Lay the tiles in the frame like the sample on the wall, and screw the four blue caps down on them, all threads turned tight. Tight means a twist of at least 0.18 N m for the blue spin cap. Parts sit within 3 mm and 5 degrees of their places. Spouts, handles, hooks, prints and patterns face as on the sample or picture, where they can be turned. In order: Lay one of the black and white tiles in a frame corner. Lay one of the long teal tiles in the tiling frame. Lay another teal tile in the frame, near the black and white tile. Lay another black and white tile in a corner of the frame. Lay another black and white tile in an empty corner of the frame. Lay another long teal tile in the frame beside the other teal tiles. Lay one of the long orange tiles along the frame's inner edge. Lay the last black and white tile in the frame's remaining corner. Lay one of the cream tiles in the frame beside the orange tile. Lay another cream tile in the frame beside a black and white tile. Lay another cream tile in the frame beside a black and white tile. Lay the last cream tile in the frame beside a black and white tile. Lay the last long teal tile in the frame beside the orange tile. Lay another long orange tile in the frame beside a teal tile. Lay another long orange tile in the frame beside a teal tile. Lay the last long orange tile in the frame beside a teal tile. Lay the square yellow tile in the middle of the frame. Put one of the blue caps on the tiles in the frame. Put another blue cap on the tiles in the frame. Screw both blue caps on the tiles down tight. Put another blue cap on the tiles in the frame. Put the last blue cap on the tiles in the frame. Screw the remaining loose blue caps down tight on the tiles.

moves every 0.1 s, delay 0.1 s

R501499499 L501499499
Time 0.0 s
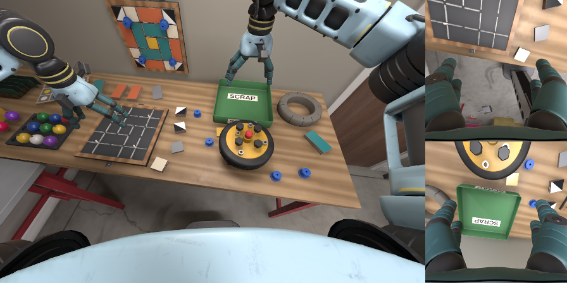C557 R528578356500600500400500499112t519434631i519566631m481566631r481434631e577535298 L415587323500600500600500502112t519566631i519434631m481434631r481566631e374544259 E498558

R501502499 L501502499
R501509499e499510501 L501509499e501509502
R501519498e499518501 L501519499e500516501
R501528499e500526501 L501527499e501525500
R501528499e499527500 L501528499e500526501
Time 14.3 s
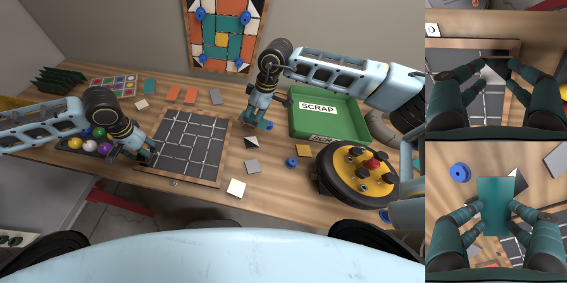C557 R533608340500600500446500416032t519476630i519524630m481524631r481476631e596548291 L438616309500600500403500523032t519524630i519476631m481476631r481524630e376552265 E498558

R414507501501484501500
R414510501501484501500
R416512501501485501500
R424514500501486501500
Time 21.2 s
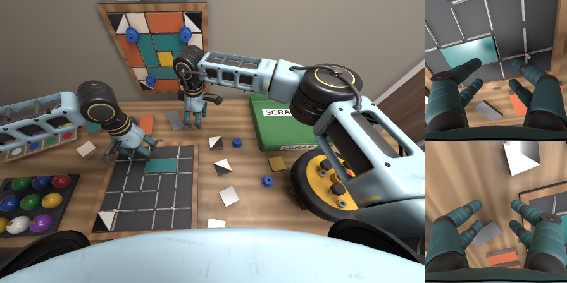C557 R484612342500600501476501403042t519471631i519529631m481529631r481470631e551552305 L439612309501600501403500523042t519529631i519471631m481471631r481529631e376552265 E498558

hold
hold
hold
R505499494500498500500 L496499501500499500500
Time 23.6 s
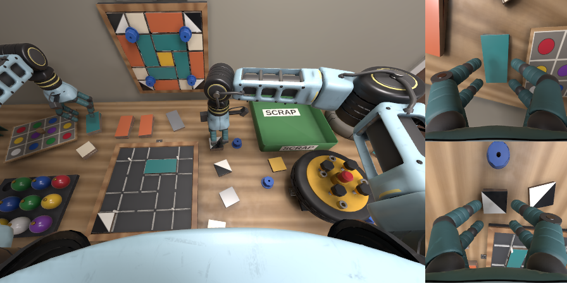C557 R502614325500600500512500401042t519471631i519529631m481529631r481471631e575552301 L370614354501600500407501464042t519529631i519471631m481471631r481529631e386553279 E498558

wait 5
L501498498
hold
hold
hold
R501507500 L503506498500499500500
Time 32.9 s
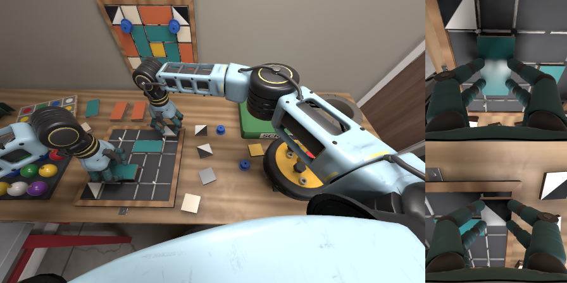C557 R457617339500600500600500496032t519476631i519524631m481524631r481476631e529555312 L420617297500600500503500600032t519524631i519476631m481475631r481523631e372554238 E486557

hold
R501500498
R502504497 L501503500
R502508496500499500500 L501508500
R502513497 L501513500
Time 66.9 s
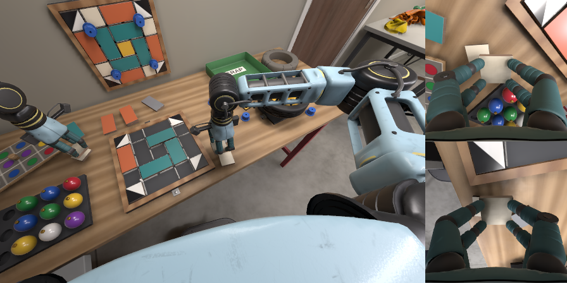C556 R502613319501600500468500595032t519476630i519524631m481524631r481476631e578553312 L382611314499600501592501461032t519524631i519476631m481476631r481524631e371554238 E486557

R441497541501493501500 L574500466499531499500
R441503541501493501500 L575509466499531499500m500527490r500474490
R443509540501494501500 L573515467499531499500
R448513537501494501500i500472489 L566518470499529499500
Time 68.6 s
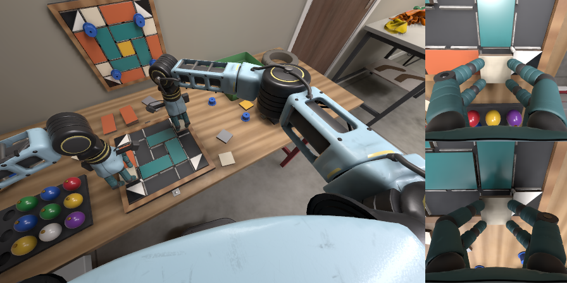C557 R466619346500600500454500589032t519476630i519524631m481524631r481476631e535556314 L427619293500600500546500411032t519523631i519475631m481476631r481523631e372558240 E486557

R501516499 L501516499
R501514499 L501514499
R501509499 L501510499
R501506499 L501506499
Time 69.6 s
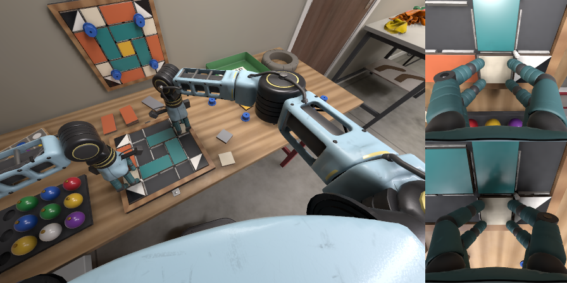C557 R466625346500600500454500589032t519476630i519524631m481524631r481476631e535559313 L427625293500600500546500411032t519523631i519475631m481476631r481523631e373560240 E486557

R501499499t500512496i500480493m500479492r500521493 L501499499t500489497i500517495m500518494r500484495
R501498499t500502499i500494498m500493498r500506498 L501498499t500498499i500505498m500505498r500496498
R501497499t500496501i500504500m500504500r500496500 L501497499t500505500i500497500m500497500r500504500
R501493499t500494501i500505500m500505500r500494500 L501493500t500506500i500495500m500495500r500506500
R503487498t500494501i500506501m500506500 L500488500t500506501i500494501m500494501r500506501
R508475494500501500500t500497500m500504500 L496477502500502500500t500503501i500496501m500496501r500504501
R517466488i500502500r500499500 L488467505500505500500i500499500m500499500
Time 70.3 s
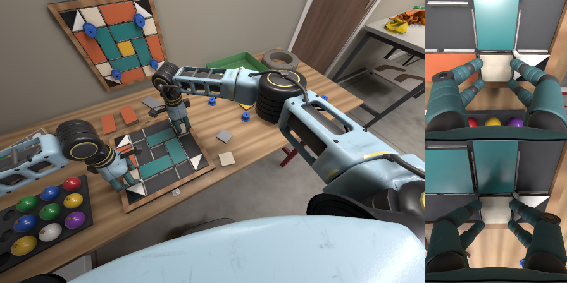C557 R466623346500600500454500589040t519471631i519528631m481527631r481472631e535558313 L427623293500600500546500411040t519529631i519472631m481472631r481528631e373560240 E486557

R533466476500503500500 L471465513500510500500
R550473464500504500500 L453468521500515500500t500499500
R563482454500506500500 L439474527500519500500
R570490449499507500500e576491498 L433479529500523500500e497488492
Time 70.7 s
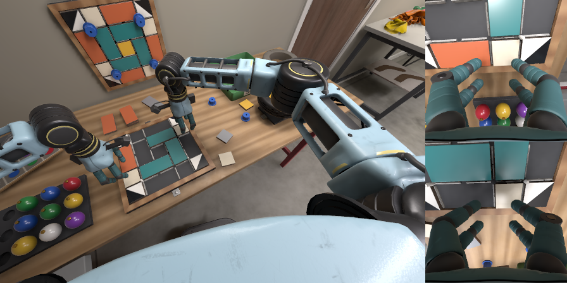C557 R476613338499600501457499590043t519471631i519529631m481529631r481471631e553553316 L417613298501600500536500407042t519529631i519471631m481471631r481530631e371555236 E486557

R572499447499508499500 L430487530501525501500e499492497
R570506448499508499500 L428495531501526501500
R564512452498508499500 L428507531501526501500
R555516458498507499500 L430515530501526501500
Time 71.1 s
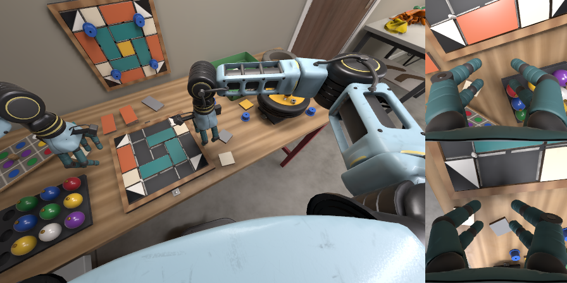C557 R494612324499600502464498593043t519471631i519530631m481529631r481471631e571551314 L398609307501600500514500401041t519529631i519471631m481471631r481530631e371553235 E486557

R542515468498506499500 L437521527501525501500
R529512478 L445522523501522502500
R517507486 L459519517501517502500
L472514511501512502500
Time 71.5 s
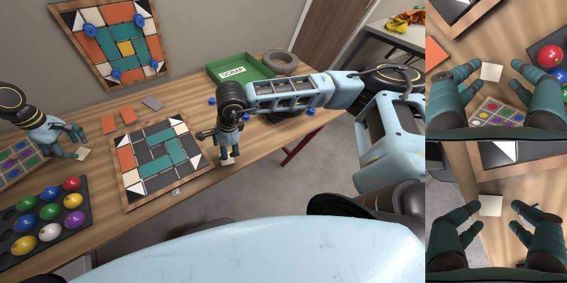C557 R509617313499600501470499595043t519471631i519530631m481529631r481471631e585553308 L377614317502600500487500401041t519529631i519471631m481471631r481530631e372555240 E486557

L485509505
L493505502500504501500
hold
hold
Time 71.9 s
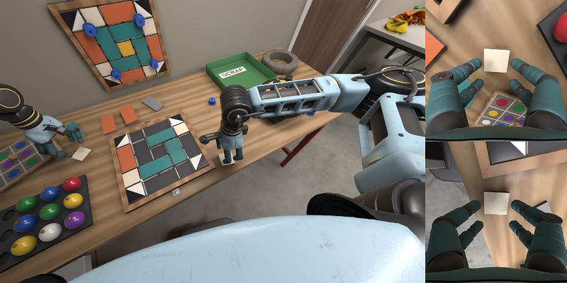C557 R511617311500600500470500596043t519471631i519530631m481529631r481471631e587554307 L370617320501600500476500403041t519529631i519471631m481471631r481530631e373556243 E486557

hold
hold
R501508500500503500500 L502507499500502501500
R501516500500504500500 L502514499500504501500
R501523500500505500500 L502522499
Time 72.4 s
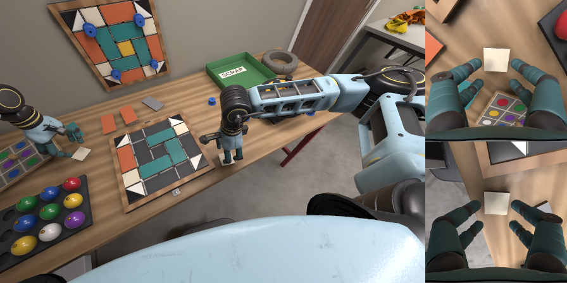C557 R511618311500600500471500596043t519471631i519530631m481529631r481471631e586554307 L370618320500600500475500403041t519529631i519471631m481471631r481530631e373557243 E486557

R501526500 L502525499501504500500
R501523499501503500500 L502523499
R501518499t500505500i500496500m500495500r500504500 L501517499t500494500i500505500m500505500r500494500
R501512499 L501511499
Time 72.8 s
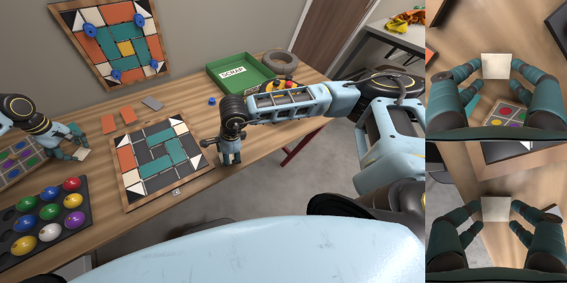C557 R511625311500600500475500597043t519471631i519530631m481529631r481471631e586557307 L370625320500600500471500404041t519529631i519471631m481471631r481530631e373559244 E486557

R501507499500500501500t500505500i500496500r500504500 L501506499500500500500m500505500
Rt500504500i500496500m500496500r500504500 Lt500497499i500504499m500504499r500495499
Rt500505499i500493499m500493499r500507499 L501502500t500491497i500513496m500513496r500486496
Rt500515495i500477492m500477492r500522492 Lt500485495i500521493m500521493r500478493
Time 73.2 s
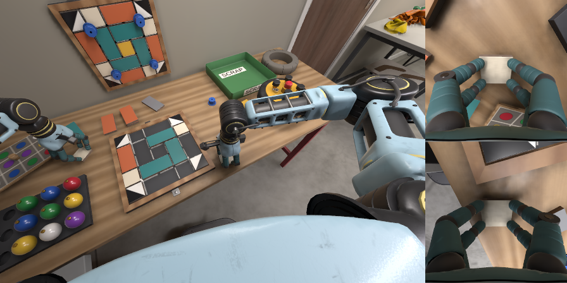C556 R510628311500600500476500597034t519476631i519526631m481525631r481475631e585558308 L370628320500600500471500404032t518524631i519476631m481476631r481525631e374560244 E486557

Rt500523490i500465484m500465483r500534484 Lr500479493
Rt500522492i500467486m500467485r500532486 Li500522492m500522492r500478492
Rt500520492i500470487m500469486r500529487
R500501500t500518493i500472489m500471488r500527489 L501501500
R500496500t500517494i500473490m500472489r500526490 L501496500
R500487500i500474490m500473489r500525490 L501488500
R498472499500499500500 L503472501500503500500e498487498
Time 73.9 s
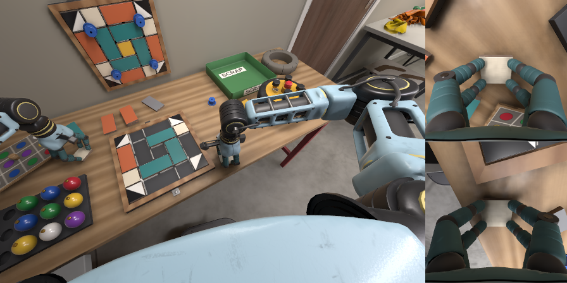C556 R510628312500600500476500597032t519477631i519525631m481525631r481477631e585558308 L370628320500600500471500404032t518524631i519476631m481476631r481524631e374560245 E486557

R492458496500498500500m500474490r500524491e494482505 L509457502500506500500e499486501
R473457489500495500500t500516495i500475491e472481514 L528455509500513500500e502485508
R451465483500492500500 L550462518500520500500
R432480479500489500500 L567476526500527500500
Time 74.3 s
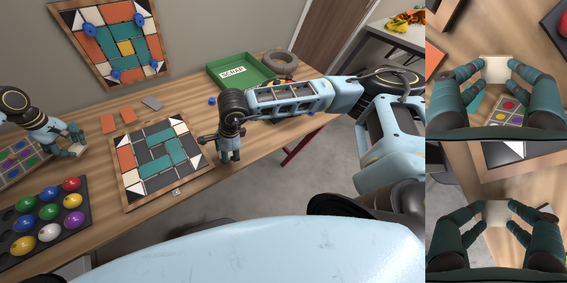C557 R508618311500600500474500597032t519477631i519525631m481525631r481477631e584554309 L373617321500600500465500406032t518524631i519476631m481476631r481524631e373556244 E486557

R424493476500488500500 L575486531500532500500
R427504477500487500500 L579496532500535500500
R437510478500488501500t500515495m500475491r500523492 L580503530500536500500
R453512482500491501500 L574509527500534500500
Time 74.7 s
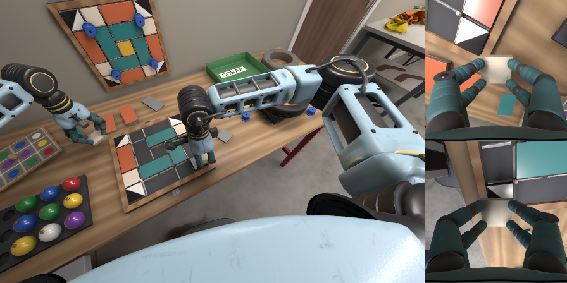C557 R486613305501600500462500593032t519477631i519525631m481525631r481477631e561553315 L395612329500600500438500422032t518524631i519476631m481476631r481524631e378555254 E486557

R468510487500494501500i500476492 L564513523500530499500e528507536
R482506493500496501500 L548512518500523499500e524504529
L533510512501516499500
R497501498m500476491 L519506506501509500500
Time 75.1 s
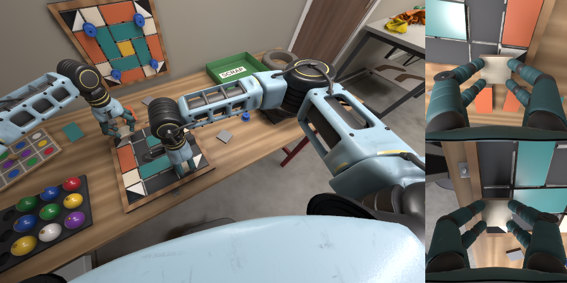C557 R473617301501600500455501589032t519477631i519525631m481525631r481477631e547555316 L416616337500600499415500447032t518524631i519476631m481476631r481524631e387558266 E486557

L510502502
hold
Ri500477492r500522492
hold
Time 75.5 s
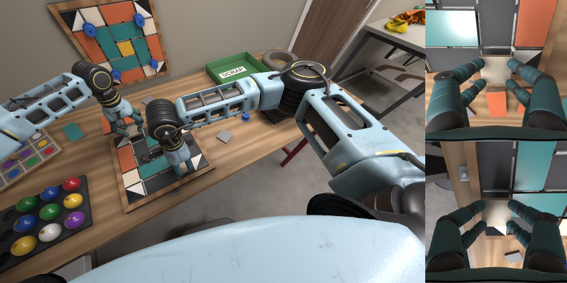C557 R472617300500600500454500589032t519477631i519525631m481525631r481477631e546555316 L420617339500600500411500454032t518524631i519476631m481476631r481524631e389558269 E486557

hold
R502504499 L501503499
R502508498 L500508498
R502514498 L500513498
R502517498 L500516498
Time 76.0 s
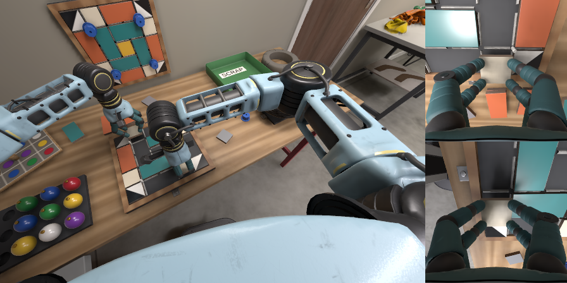C557 R472619300500600500454500589032t519477631i519525631m481525631r481477631e546556316 L420619339500600500411500454032t518524631i519476631m481476631r481524631e389558269 E486557

R501516499 L501516499
R501514499 L501514499
R501510499 L501510499
L501506499
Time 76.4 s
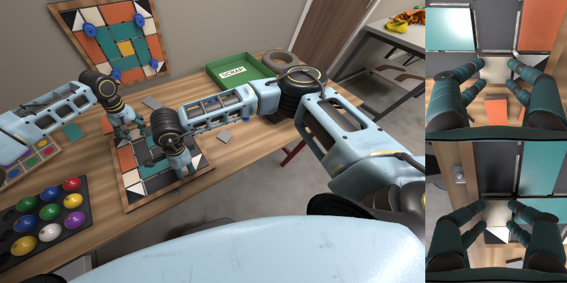C557 R472624300500600500454500589032t519477631i519525631m481525631r481477631e546558315 L420624339500600500411500454032t518524631i519476631m481476631r481524631e390560269 E486557

R501503499
hold
hold
R501500500t500514495i500478492m500477491r500521492 Li500521493m500521493r500479493
Rt500510497i500484495m500483495r500515495 L501499499t500490497i500515495m500516495r500485495
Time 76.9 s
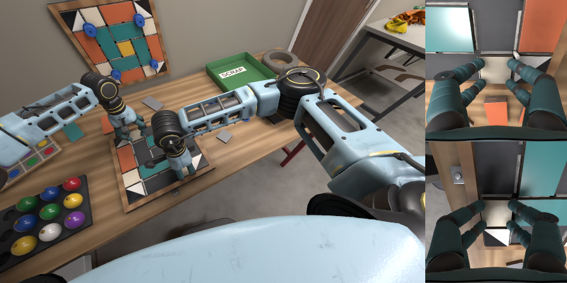C557 R472625300500600500454500589032t519477631i519525631m481524631r481477631e546559315 L420625339500600500411500454032t518524631i519476631m481476631r481524631e390561269 E486557

R501499500t500501500i500495499m500495499r500504499 Lt500498499i500504499m500504499r500496499
R501497500t500495500i500503500m500503500r500496500 L501497499t500505500i500496500m500496500r500504500
R501493499t500494500i500505500m500505500r500494500 L501494499t500506500i500495500m500495500r500506500
R502488499t500494500m500506500r500493500 L501489499i500494500m500494500r500506500
R507476501m500504500r500496500 L501479499i500497500m500497500r500504500
R515465504t500499500i500501500m500501500 L501471499r500501500
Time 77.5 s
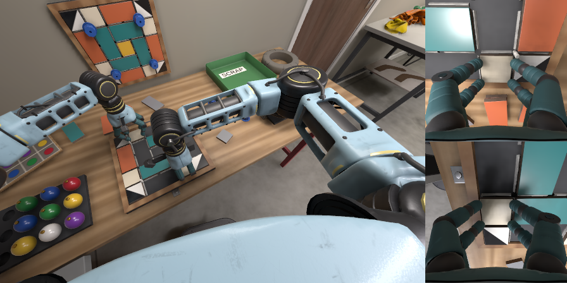C557 R472623300500600500454500589040t519472631i519528631m481528631r481472631e546558315 L420623339500600500411500454040t518529631i519472631m481472631r481528631e389561268 E486557

R533461509500502500500 L501470499t500499500
R551462515500503500500 L501475499
R566466520500504500500 L502484499
R573469522500505500500
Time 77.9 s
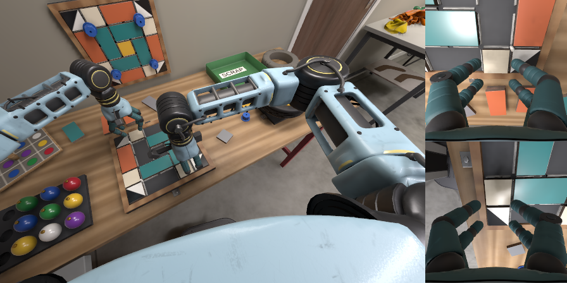C557 R480613303500600500455500589042t519471631i519529631m481529631r481471631e556553316 L420615339500600500411500454042t518529631i519471631m481471631r481529631e389558268 E486557

R576471523500506500500
R576472523500506499500
R576472522500506499500 L500499499
R576472523500506498500
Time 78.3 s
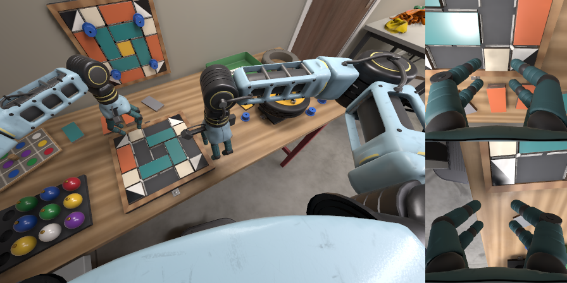C557 R503603309498600500460499592042t519471631i519529631m481529631r481471631e580549310 L420613339500600500411500454041t518529631i519471631m481471631r481529631e388557268 E486557

R576472522500506499500
R576472523500505499500
R576472522500505499500 Lt500501500
R576472523500506498500
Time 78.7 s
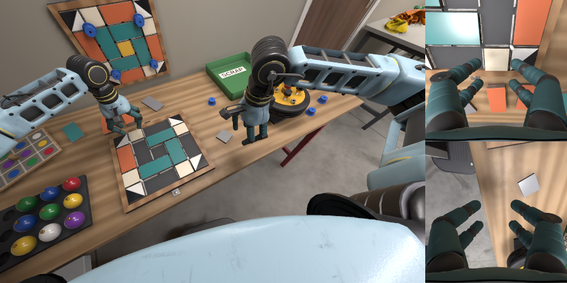C557 R526594317498600500466499594042t519471631i519529631m481529631r481471631e600547297 L420613339500600500411500454041t518529631i519471631m481471631r481529631e388557268 E486557

R576472523500506498500
R575472522500506499500
R569474520500505499500
R560477517500505499500
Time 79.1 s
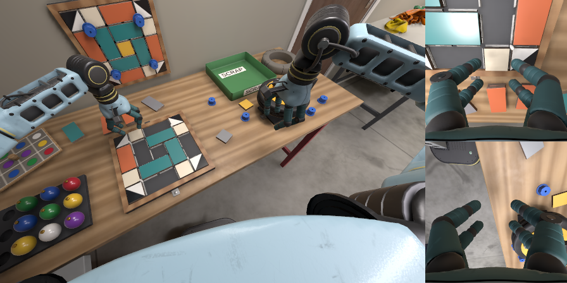C557 R549586324499600500472499596042t519471631i519529631m481529631r481471631e612547281 L420613339500600500411500454042t518529631i519471631m481471631r481529631e388557269 E486557

R546483512
R532488508500503499500
R518493505
hold
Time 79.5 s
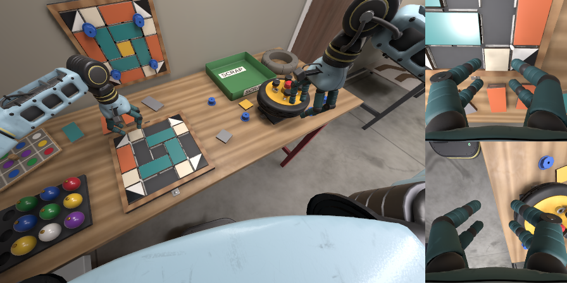C557 R566580328499600500476499597042t519471631i519529631m481529631r481471631e616547274 L420613339500600500411500454042t518529631i519471631m481471631r481529631e388557269 E486557

hold
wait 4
L499500499
R498499498 L498500498
hold
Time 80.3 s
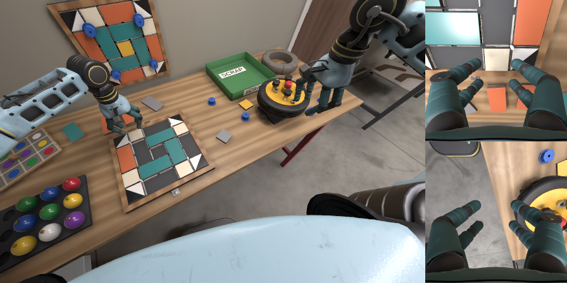C557 R568579329499600500477500597042t519471631i519529631m481529631r481471631e616547273 L420613339500600500411500454042t518529631i519471631m481471631r481529631e388557269 E486557

hold
hold
hold
B501500500
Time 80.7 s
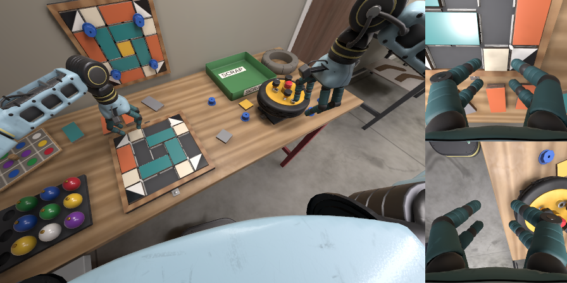C557 R568579329499600500477499597042t519471631i519529631m481529631r481471631e616547274 L419613339500600500411500454042t518529631i519471631m481471631r481529631e388557268 E486557

B508498500
B520495500
B532491500
B540489501
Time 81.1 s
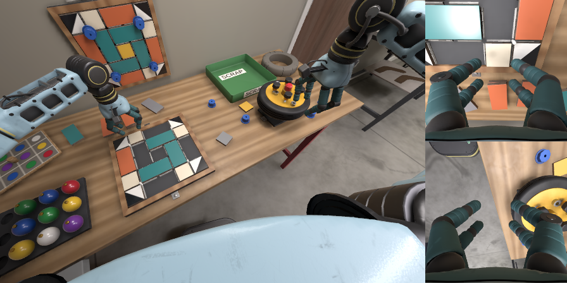C556 R568578330499600501477499597042t519471631i519529631m481529631r481471631e616547274 L419613340500600501411500454042t518529631i519471631m481471631r481529631e388557269 E486557

B543489501
B539490500
B529492500
B516495500
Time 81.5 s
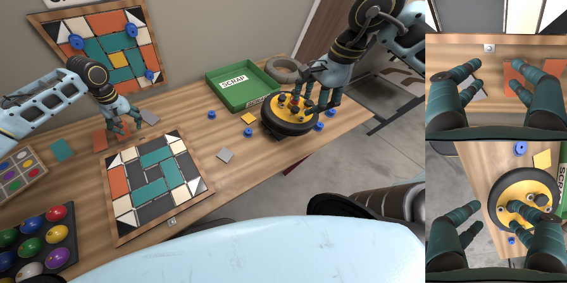C557 R568579328499600500477500597042t519471631i519529631m481529631r481471631e616547270 L419614338500600500411500454042t518529631i519471631m481471631r481529631e388557265 E486557

hold
R499498495
hold
hold
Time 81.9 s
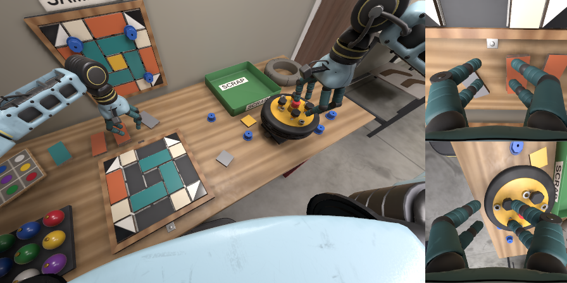C556 R568578328499600501477499597042t519471631i519529631m481529631r481471631e616547274 L419613338500600501411500454042t518529631i519471631m481471631r481529631e388557269 E486557

hold
hold
hold
hold
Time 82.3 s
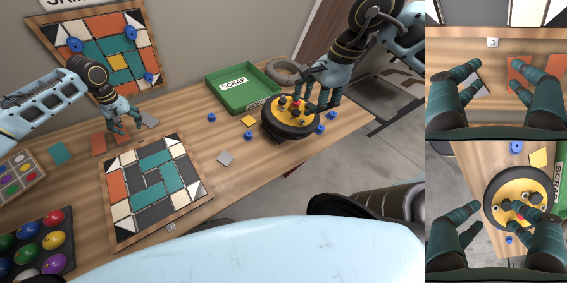C557 R568579329499600500477500597042t519471631i519529631m481529631r481471631e616547273 L419613339500600500411500454042t518529631i519471631m481471631r481529631e388557268 E486557

hold
hold
hold
hold
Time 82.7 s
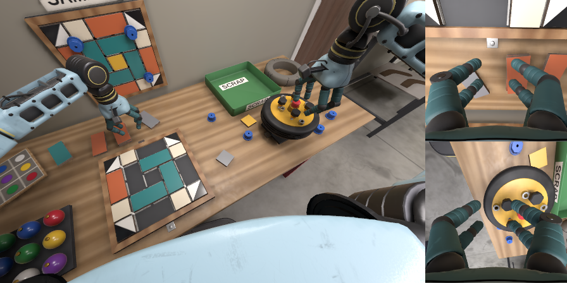C557 R568579329499600500477499597042t519471631i519529631m481529631r481471631e616547274 L419613339500600500411500454042t518529631i519471631m481471631r481529631e388557268 E486557

hold
L494499497500499500500
L487499495500498500500
L473498492500496500500
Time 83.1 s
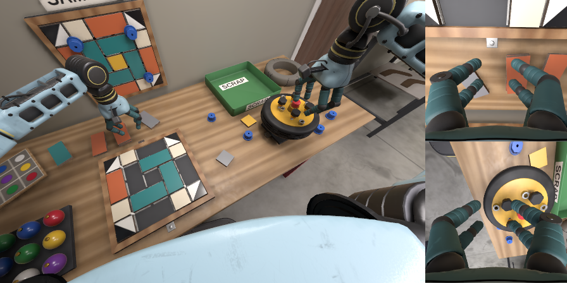C557 R568579329499600500477499597042t519471631i519529631m481529631r481471631e616547274 L419613338500600500412500453042t518529631i519471631m481471631r481529631e388557268 E486557

L460496488500494500500
L445493484500491500500
L434491481500489500500
L426492479500488500500
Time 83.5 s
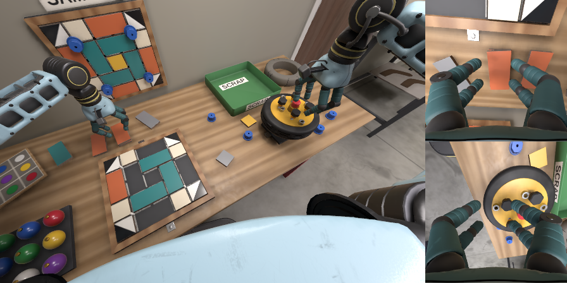C557 R568579329499600500477500597042t519471631i519529631m481529631r481471631e616547274 L406612335500600500415500447042t518529631i519471631m481471631r481529631e384557263 E486557

L423494477500488500500e482495472
L422498477500488500500e485495474
L422501477500488501500e488496477
L422506478500488501500e492499482
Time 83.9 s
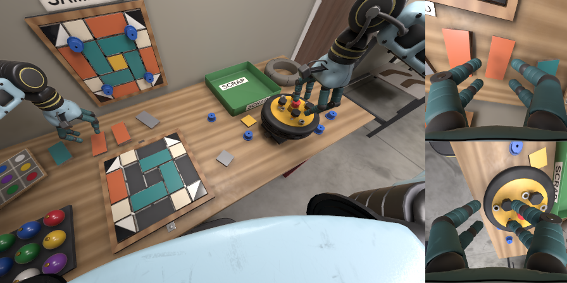C557 R568579329499600500477499597042t519471631i519529631m481529631r481471631e616547274 L382611329501600500423501437042t518529631i519471631m481471631r481529631e377556254 E486557

L425511478500489501500e494500489
L432515480500489501500
L441516482500490501500
L456513487500492501500
